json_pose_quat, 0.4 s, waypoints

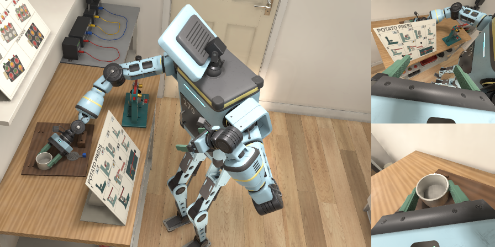R 737 -243 41, 88 24 -41, 26 -97 0, 71. L 308 254 444, 16 -76 -63, -97 -25 5, 110. Base. Camera 974 1062 1533, -44 -57 -70, -84 54 10
{"right": {"position": [0.737, -0.243, 0.041], "rotation": [0.071, -0.832, -0.109, -0.540], "gripper": 0.071}, "left": {"position": [0.308, 0.254, 0.444], "rotation": [0.283, 0.720, -0.543, 0.328], "gripper": 0.110}, "base": [0.000, 0.000, 0.000]}

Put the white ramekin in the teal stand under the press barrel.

{"right": {"position": [0.737, -0.243, 0.052], "gripper": 0.061}}
